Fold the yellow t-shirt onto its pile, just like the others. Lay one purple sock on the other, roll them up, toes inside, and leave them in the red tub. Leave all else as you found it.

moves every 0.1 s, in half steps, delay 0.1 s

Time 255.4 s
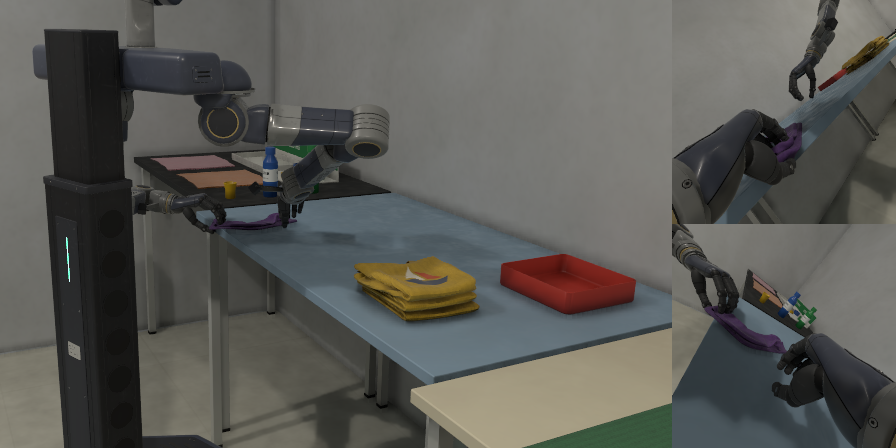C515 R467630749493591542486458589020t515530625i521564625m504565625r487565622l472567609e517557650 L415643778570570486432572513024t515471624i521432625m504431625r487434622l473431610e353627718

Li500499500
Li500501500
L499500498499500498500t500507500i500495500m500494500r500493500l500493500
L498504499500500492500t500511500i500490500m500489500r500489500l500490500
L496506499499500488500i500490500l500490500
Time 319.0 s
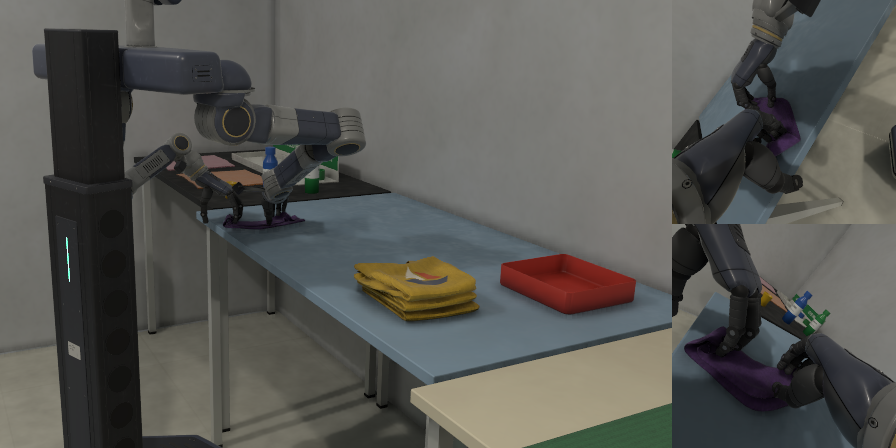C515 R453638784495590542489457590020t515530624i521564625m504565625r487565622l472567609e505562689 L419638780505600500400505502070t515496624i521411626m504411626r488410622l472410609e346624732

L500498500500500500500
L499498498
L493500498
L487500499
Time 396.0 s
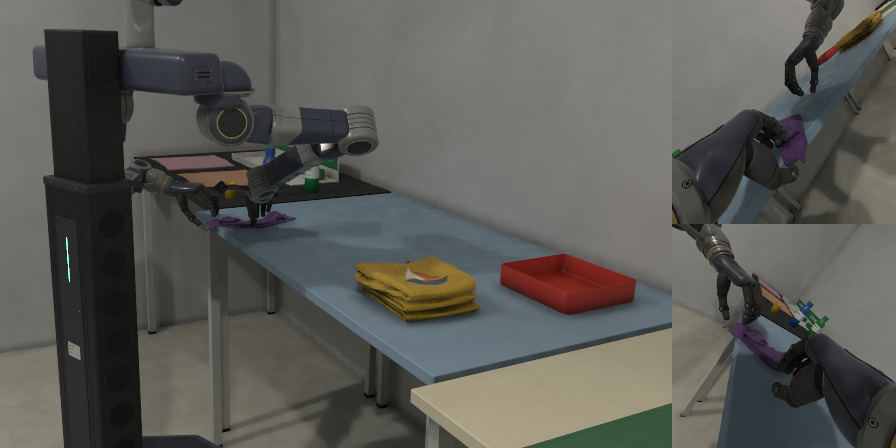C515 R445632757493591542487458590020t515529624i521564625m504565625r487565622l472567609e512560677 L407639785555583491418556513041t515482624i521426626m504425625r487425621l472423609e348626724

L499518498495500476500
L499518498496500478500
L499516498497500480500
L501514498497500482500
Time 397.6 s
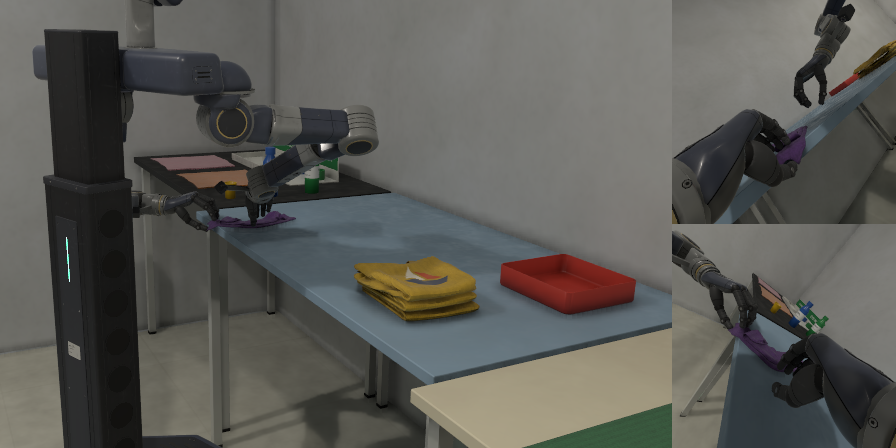C515 R445632757493591542487458590020t515529624i521564625m504565625r487565622l472567609e512560677 L410642785578562488439578510026t515475624i521435625m504433625r487434621l472432609e350626722

L505492496t500496500i500504500m500505500r500505500l501506500
L503492497t500496500i500504500m500505500r500505500l501506500
L501496498t500496500i500504500m500505500r500505500l500506500
Lt500496500i500504500m500505500r500505500l500506500
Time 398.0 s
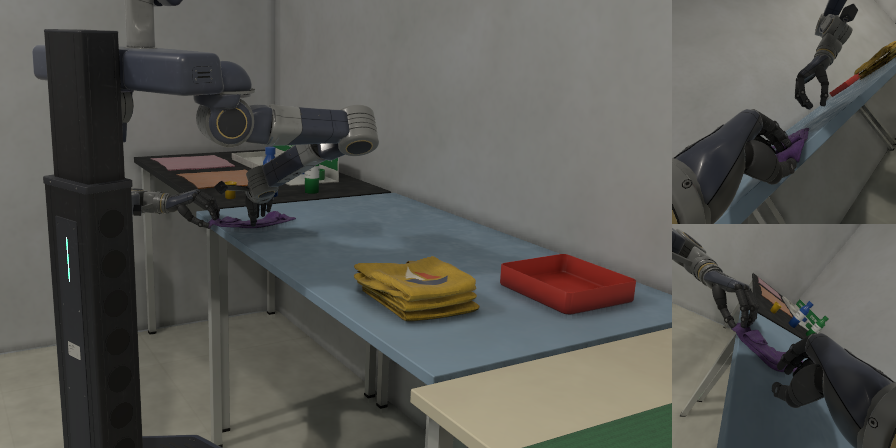C515 R445632757493591542487458590020t515529624i521564625m504565625r487565622l472567609e512560677 L411640785578562488439578510017t515471624i521439625m504439625r487440622l473439609e350626722

Lt500496500i500504500m500505500r500505500l500506500
Lt499496500i500504500m500505500r500505500l500506500
Lt499495500i500504500m500505500r500505500l500506500
Lt500495500i500505500m500505500r500505500l500505500
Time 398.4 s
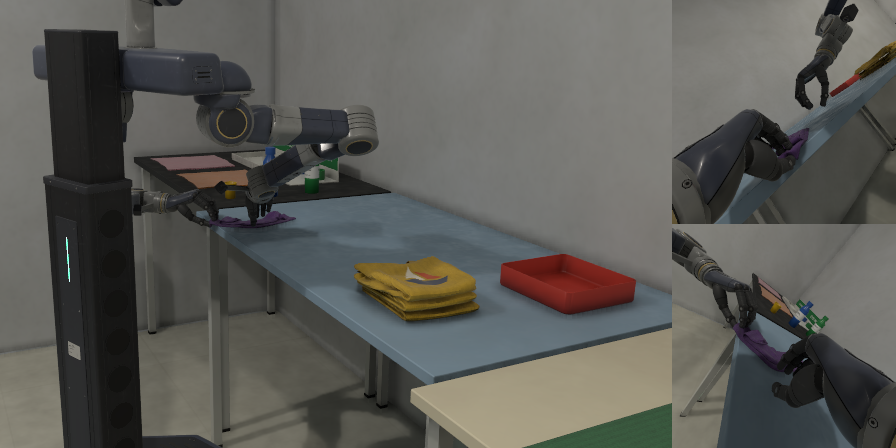C515 R445632757493591542487458590020t515529624i521564625m504565625r487565622l472567609e512560677 L411640785578562488439579510007t515466624i521444625m504445625r487446622l472446610e350626722

Lt500495500i500505500m500505500r500505500
Lt500495500i500505500m500505500r500504500
Lt500494500i500506499m500505500
Lt500493499
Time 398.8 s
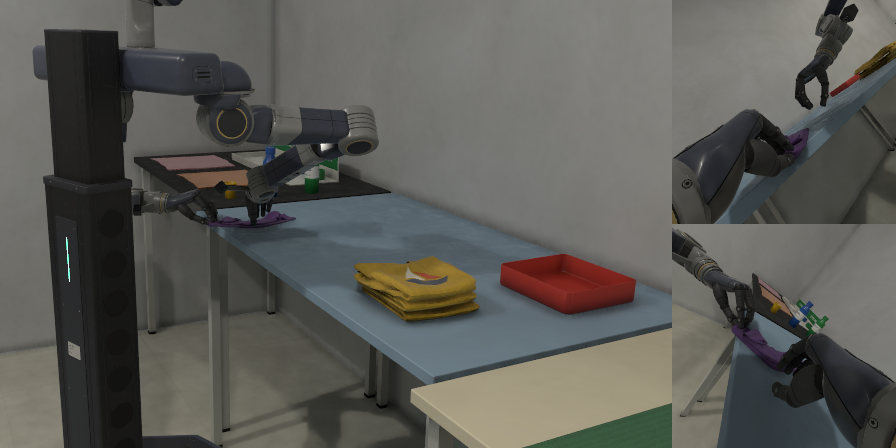C515 R445632757493591542487458590020t515529624i521564625m504565625r487565622l472567609e512560677 L411640785578562488439579510000t515463625i521448626m504450626r487452622l472451610e350626722

L499498498501500502500i500503499m500502499
L501492498501500512500t501486495i499507497m500505497
L506486498502500522500t502476491i498512495m501508496
L508482498505500526500t504467485i498517493m501510495
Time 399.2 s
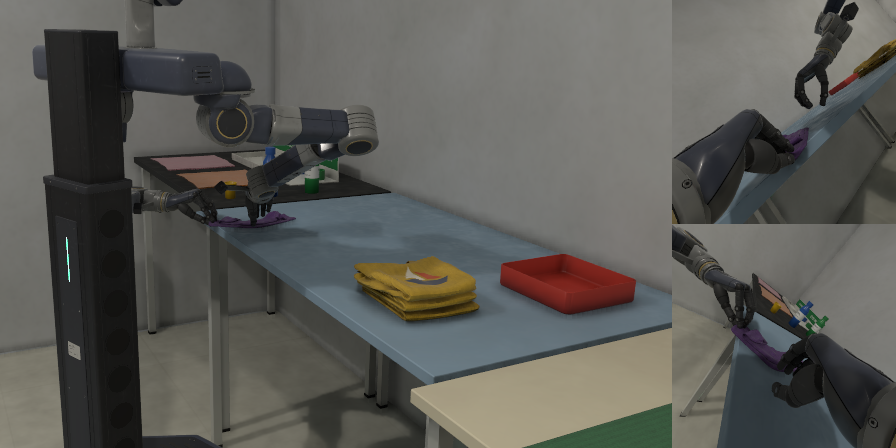C515 R445632757493591542487458590020t515529624i521564625m504565625r487565622l472567609e512560677 L411640785575565488436576510000t515463626i521450626m504451627r487453622l472451610e350626722

L508482498506500528500t504466485m501510495
L508484498504500528500i499517492e484496511
L510484497506500528500
L510484497506500529500
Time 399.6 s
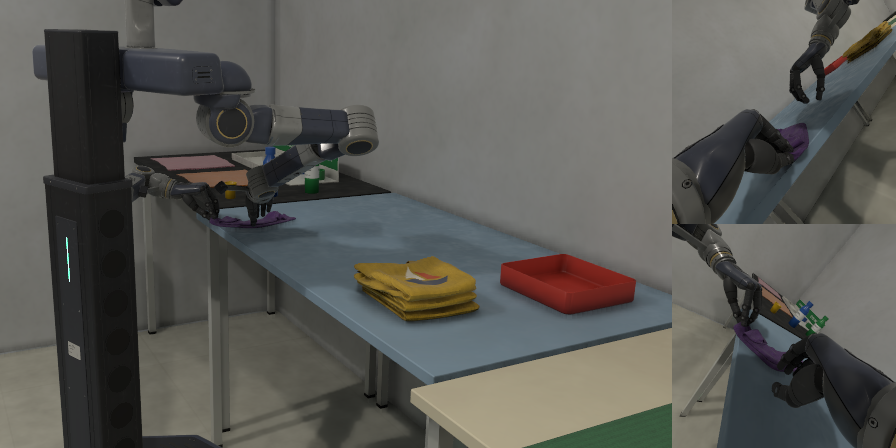C515 R445632757493591542487457590020t515529624i521564625m504565625r487565622l472567609e512560677 L413637785559580490421560513000t514461625i520449626m502452626r487453622l472451610e349626723

L512486497505500532500t504468485
L513486496505500532500
L515488496505500532500
L515490496505500532500
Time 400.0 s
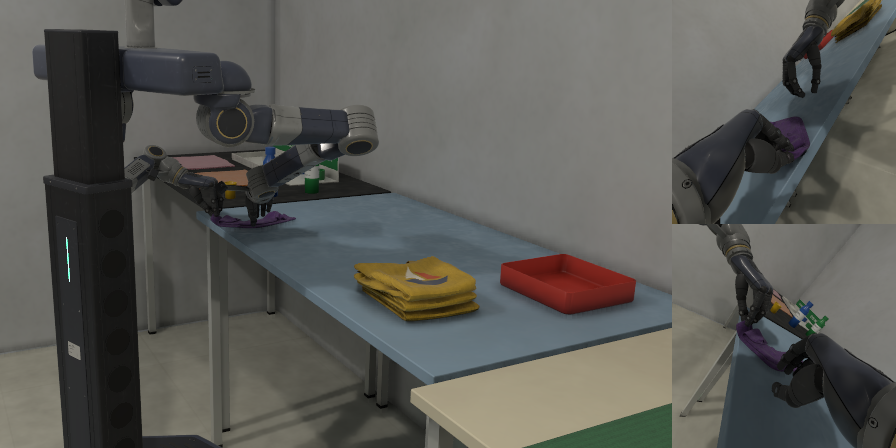C515 R445632757493591542487458590020t515529624i521564625m504565625r487565622l472567609e512560677 L415635784538592493409539515000t515460625i521449626m502453626r487453622l472451610e345624729

L515492496507500531500
L517494495507500531500
L517498495505500534500
L517498495505500534500e497470569
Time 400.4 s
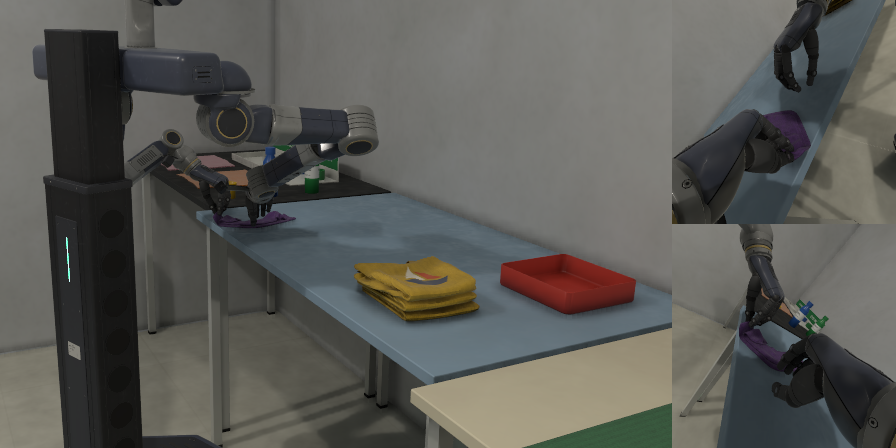C515 R445632757493591542487458590020t515529624i521564625m504565625r487565622l472567609e512560677 L417633784514599497402514516000t515460625i521449626m502453626r487453622l472451610e342621740

L520498497507500531500e505466569
L520500497507500531500
L517502495504500530500
L517502495504500530500
